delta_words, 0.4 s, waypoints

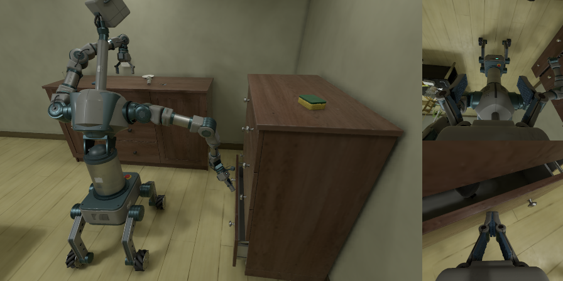R 135 951 1010, 53 70 -47, -49 -20 -85, 0. L -604 298 1472, -1 95 -31, 100 0 -4, 96. Base. Camera 1240, 0 50 87, 100 1 0

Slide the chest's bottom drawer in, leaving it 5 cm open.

R right 14 up 3 near 1 tipright 1 open 1 L right 0 B500500500
